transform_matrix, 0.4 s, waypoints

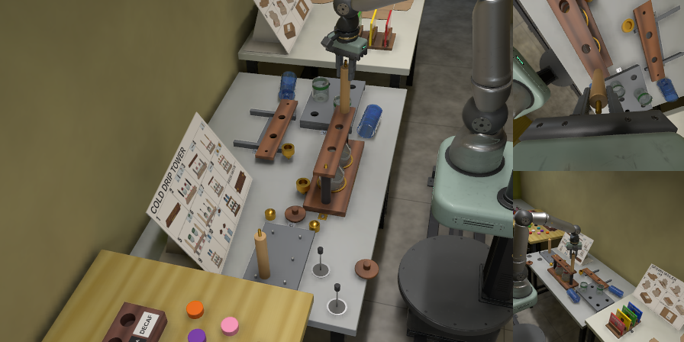R 435 -57 293, 0 0 -100, 93 -36 0, 28. Camera 178 1348 1217, 28 -69 -67, -95 -30 -8
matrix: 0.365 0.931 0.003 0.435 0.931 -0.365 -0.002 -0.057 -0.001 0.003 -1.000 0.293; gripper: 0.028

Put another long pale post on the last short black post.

matrix: 0.935 0.354 0.000 0.435 0.354 -0.935 -0.004 -0.057 -0.001 0.004 -1.000 0.293; gripper: 0.000
